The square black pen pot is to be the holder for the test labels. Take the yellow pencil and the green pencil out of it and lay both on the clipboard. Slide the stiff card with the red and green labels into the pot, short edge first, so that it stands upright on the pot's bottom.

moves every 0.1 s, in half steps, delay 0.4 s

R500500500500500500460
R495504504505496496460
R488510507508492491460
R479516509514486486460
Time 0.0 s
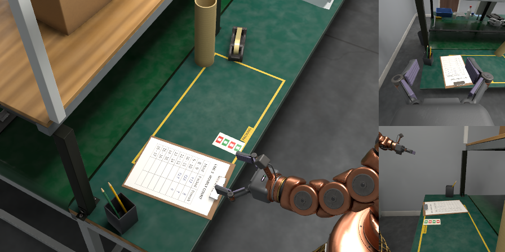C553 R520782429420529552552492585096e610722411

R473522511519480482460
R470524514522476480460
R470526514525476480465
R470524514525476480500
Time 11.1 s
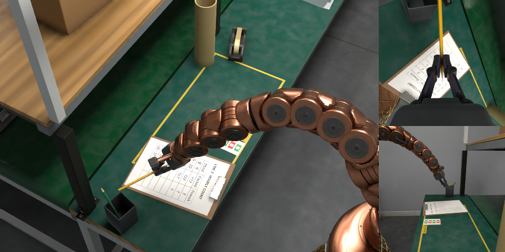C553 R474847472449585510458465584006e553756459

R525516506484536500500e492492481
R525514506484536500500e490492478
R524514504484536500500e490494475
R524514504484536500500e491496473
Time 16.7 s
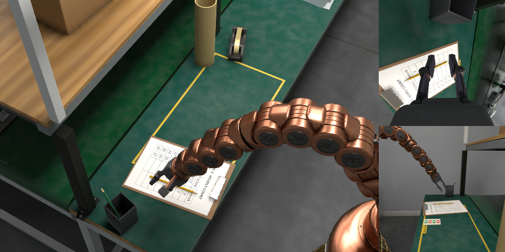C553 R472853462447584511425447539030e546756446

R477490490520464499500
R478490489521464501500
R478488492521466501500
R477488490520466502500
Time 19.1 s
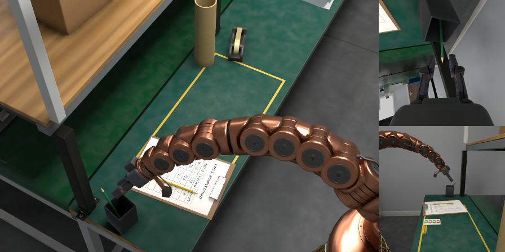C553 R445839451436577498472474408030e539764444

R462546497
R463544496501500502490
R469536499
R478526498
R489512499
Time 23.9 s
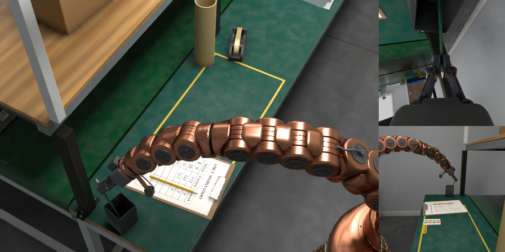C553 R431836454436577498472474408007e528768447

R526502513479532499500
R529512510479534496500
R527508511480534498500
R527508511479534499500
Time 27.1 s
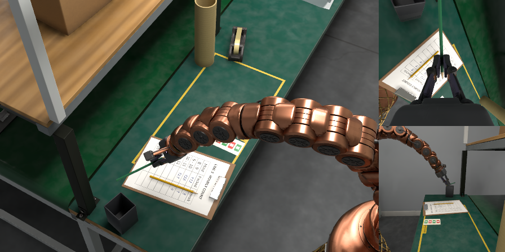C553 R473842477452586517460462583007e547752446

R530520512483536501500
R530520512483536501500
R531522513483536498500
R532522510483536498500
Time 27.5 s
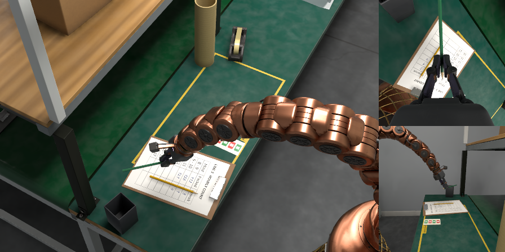C553 R479847479455588516483474595007e549753448

R532520510483536501500
R531520513484536503500
R530520512486534501500
R523516510487528500500
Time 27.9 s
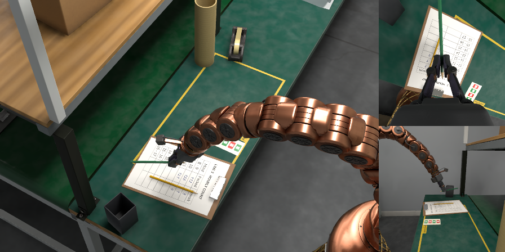C553 R485851482459590517509486599007e549754448

R518510506492522499500
R509506505494512499500
hold
hold
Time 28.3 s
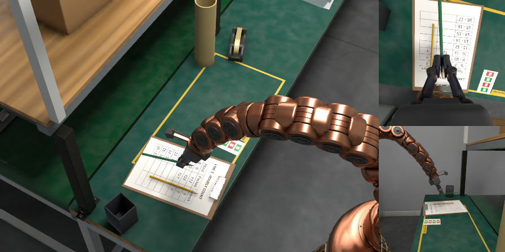C553 R491855484462591516531496595007e551755450

hold
R506518498
R512540496
R518560491
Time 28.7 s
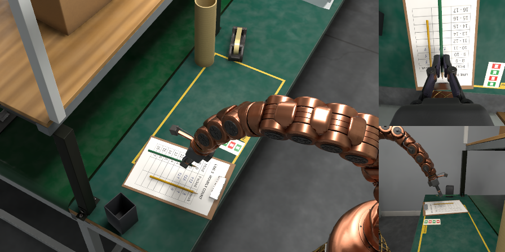C553 R493856485464592516541500591007e551756451

R521568491
R519562492
R510548497
R506536498
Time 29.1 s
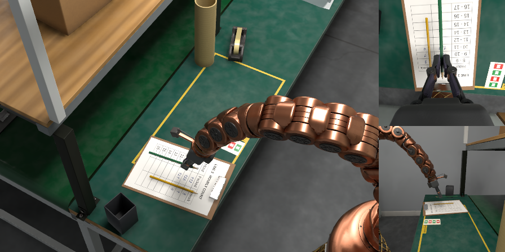C553 R494860485464592516540500592007e550757451

R504528499502500499513
R503516500
hold
hold
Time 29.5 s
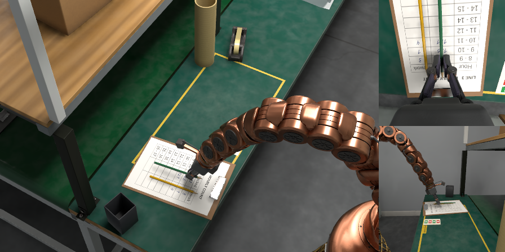C553 R498873483464592516540500591007e548764455

hold
hold
R507480497
R514458499500500500516
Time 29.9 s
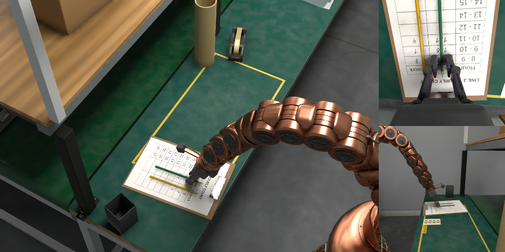C553 R498876483464592516540500592020e547767456

R526446523501502502500
R534450555500504503500
R541470585500506503500
R539492602501508502500
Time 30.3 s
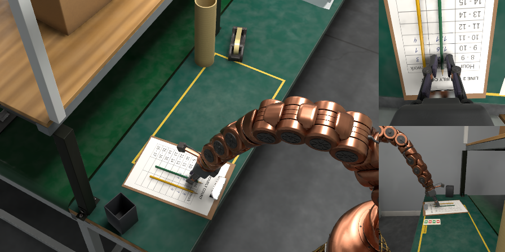C553 R500872483464592516540500592020e549763455

R539506609501508502500
R539506609503508503500
R540506607503508503500
R536504599503506503500
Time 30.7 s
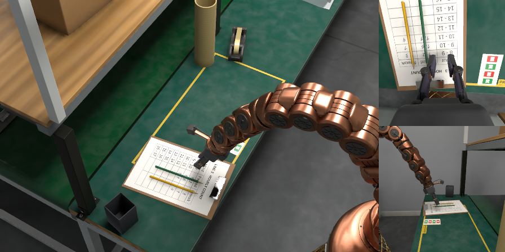C553 R508866498463591518544500590033e558758466

R528502580503504503500
R518502555503504500500
R509502527
hold
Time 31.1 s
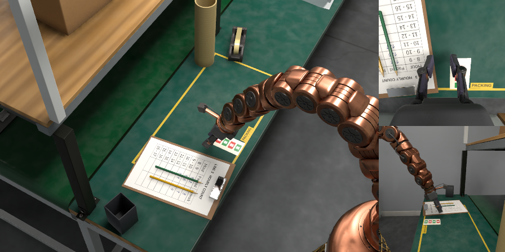C553 R515867520462590520548501588036e565761483

hold
hold
hold
R498506501495500494500
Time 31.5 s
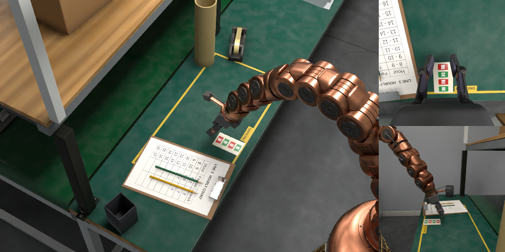C553 R518868528462590522550500587036e567763488

R497514503492500486500
R495522504487500477500
R493524503483500473500
R494528502482500471500
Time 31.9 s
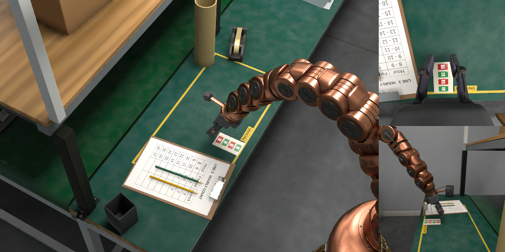C553 R518868528464591521550500587036e566763488

R494526502483500473500e479544540
R498524504485500479500
R501522504490500485500
R501518504494500492500
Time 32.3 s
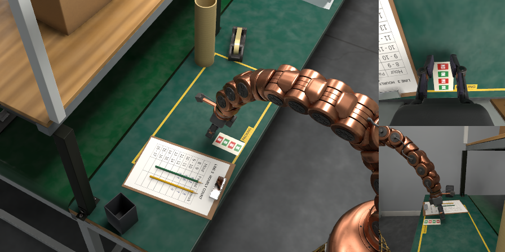C553 R517873528482598511550500587036e559771489

R497514503
R500512500
hold
hold
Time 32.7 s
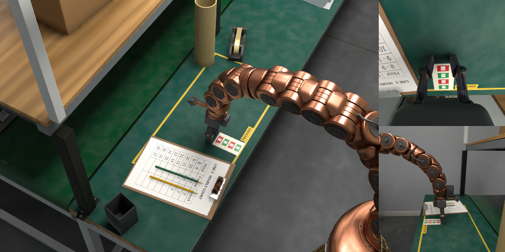C553 R516878528494600504550500587036e556778495

R506504498
R511504494
R514504492
R512504493
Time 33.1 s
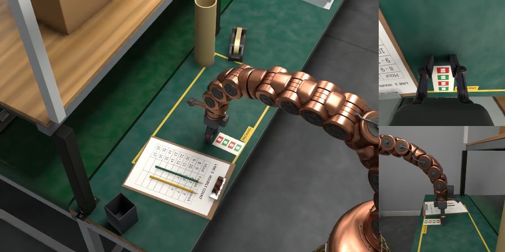C553 R516878529494600504550500587036e556779496

R512504493
R512504493
R511504494
R512504493
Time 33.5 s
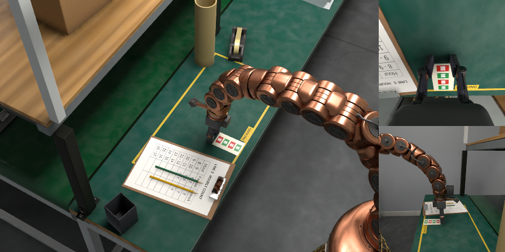C553 R518878528493600504550500587036e556777495

R512504493
R511504491
R512504493
R511504494
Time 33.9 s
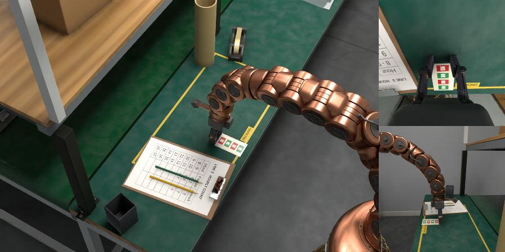C553 R520878526494600503550500587036e557776494

R511504494
R511504491
R514504492
R512504493
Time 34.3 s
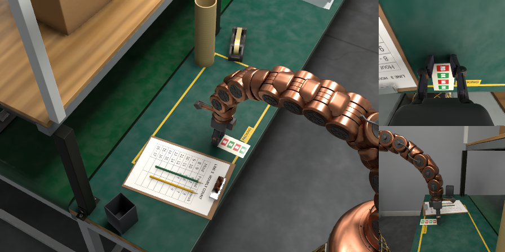C553 R522878525493600503550500587036e558774492

R511504494
R509504492
R509504492
R509504492
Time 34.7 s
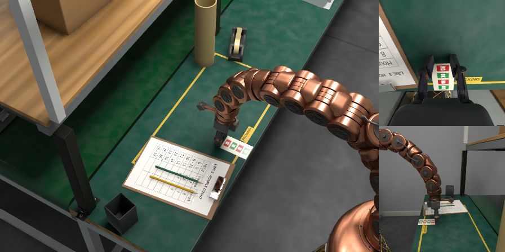C553 R525878524493600503550500587036e558773491

R512504493
R514504492
R514504492
R512504493
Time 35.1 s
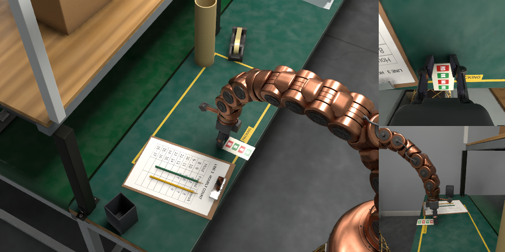C553 R526878523493600504550500587036e559772490

hold
R502504499
hold
R500504500500500500500
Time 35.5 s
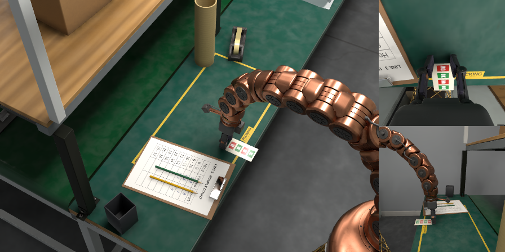C553 R529878521494600503550500587036e559771489

hold
hold
R498486501500500500490
R501468502498502501490
R517458496491506508490
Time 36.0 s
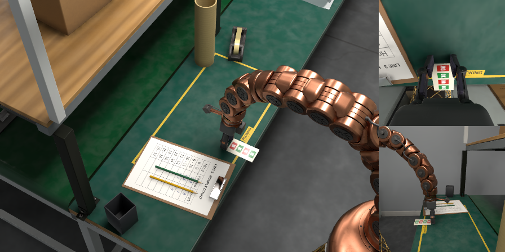C553 R529878521494600503550500587036e559771489

R535466490480508511492
R546474486471510508500
R549478484465512505500
R549478484464514506500
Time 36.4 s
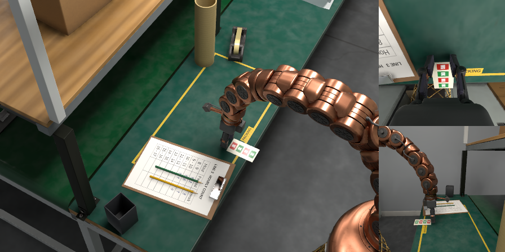C553 R530874521493600503551501586029e562766489

R546478481465514510500
R543482483467514514500
R542486482470514517500
R537488483472516520500
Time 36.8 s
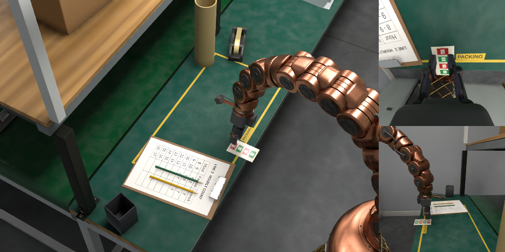C553 R538869519487598486556519581025e571762496

R533490484475518523500
R530496483476518524500
R529500485477518526500
R527504489481520528500
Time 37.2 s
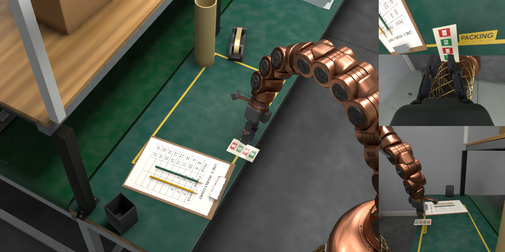C553 R548865514474590464561544566025e590762509

R525506490484520528500
R524510488486520527500
R522512492489522527500
R523514497491524528500
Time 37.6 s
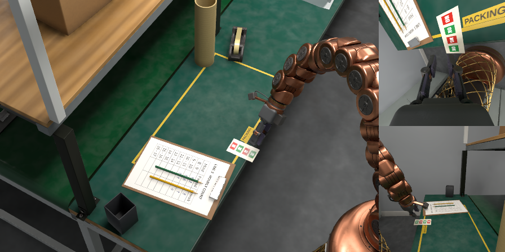C553 R554865511453576456558565549025e609767516

R523516497493526526500
R522518498496526527500
R521518501497526525500
R518518501498522520500
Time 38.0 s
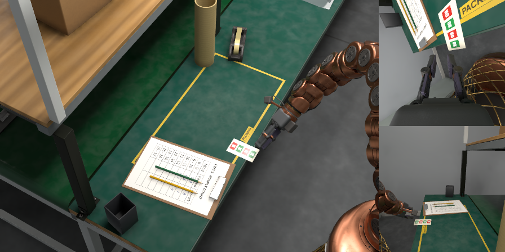C553 R559867509432561459550580534025e630779519

R513512500498516514500
R506506501501508507500
hold
hold
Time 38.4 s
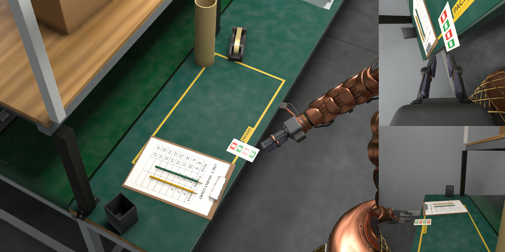C553 R563870509415545472540589523025e650794516

R501500502500500500500
hold
R500506500497500505500
R500514500493502513500e500536510
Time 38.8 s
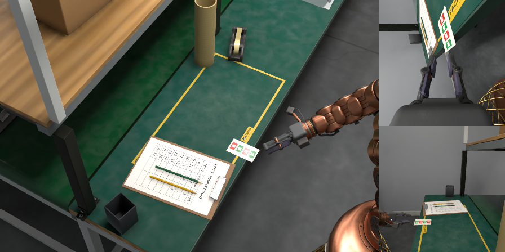C553 R564872509412541476536591521025e653797514

R500522497488502523500e497556518
R500528497483502529500e488578523
R499530498481502533500e479590522
R500532500482502535500
R496528501484502531500
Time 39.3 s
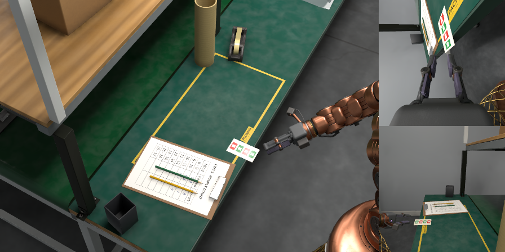C553 R564873509409534476530594517025e654804516

R482522509489500522500e448562521
R471514515493500513500e448538524
R468508518
R476502512
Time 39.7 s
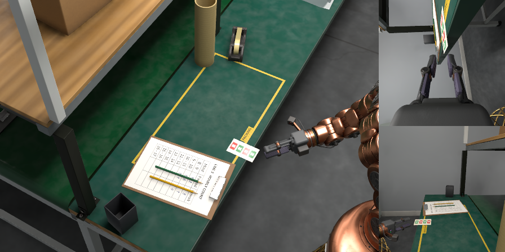C553 R564880509404509474508600505025e648822520

R487498506
hold
hold
R500500500500500500476
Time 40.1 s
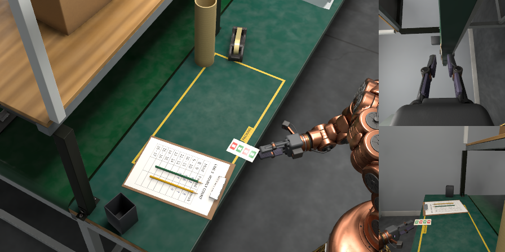C553 R560882511404500473500600500025e640826523

hold
hold
hold
hold
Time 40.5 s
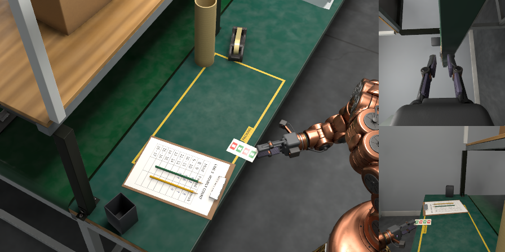C553 R558882512404500474500600500024e638826523

hold
hold
hold
R500478500
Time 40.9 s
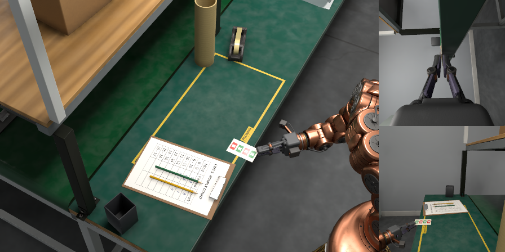C553 R558882512404500474500600500000e638826523

R499456498
R485442491493502495500
R471442483487504490500
R449446469479504484500
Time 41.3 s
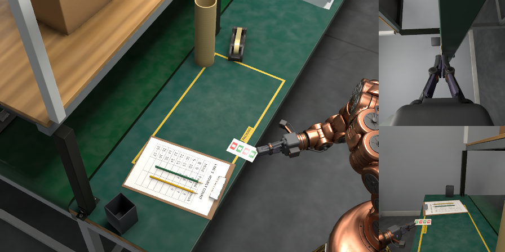C553 R558881512404500474500600500000e639825523

R435454460474506477500
R427458454470506475500
R428460455469508474500
R426458457470510475500
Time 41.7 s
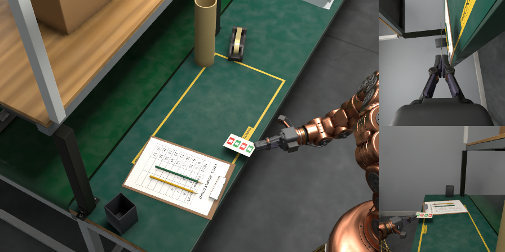C553 R554870510403503476505600494000e642817521

R428458455470512475500
R426460457470514475500
R426460457470514475500
R427460454471514477500
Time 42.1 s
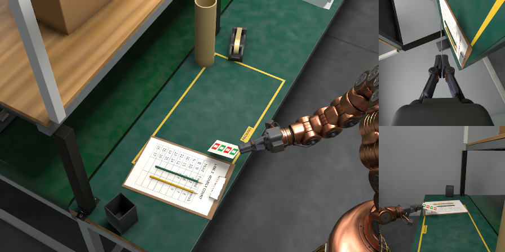C553 R537860500404517479522593470000e634802515

R429458457471516477500
R428460455470516478500
R428458455470518478500
R430462454472518479500
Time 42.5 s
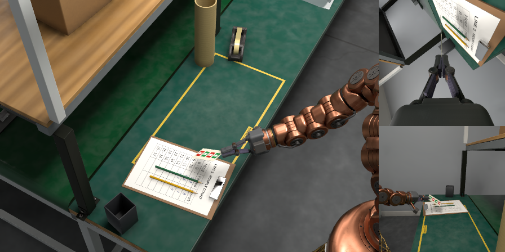C553 R522852491406529484533579449000e625793507

R431460456472520479500
R429462460472522479500e373380441
R426458462474524480500e371372429
R422456458471526480500e377386417
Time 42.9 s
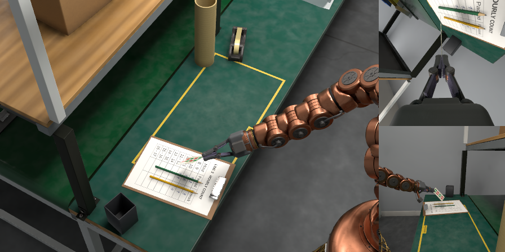C553 R507844481410541488537561430000e612784498

R422456458472526481500e398410415
R430462461475526482500e415432420
R427458461476526483500e422440419
R429458457476526483500
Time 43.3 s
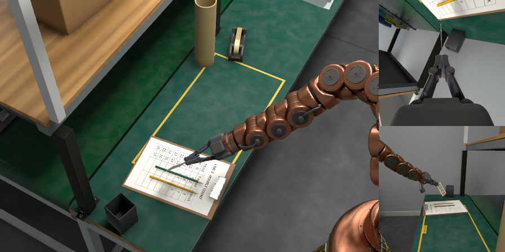C553 R494837473414551490534542416000e597769490

R429458462476526483500
R433462462477526485500
R437464463480526485500
R451470471486520489500
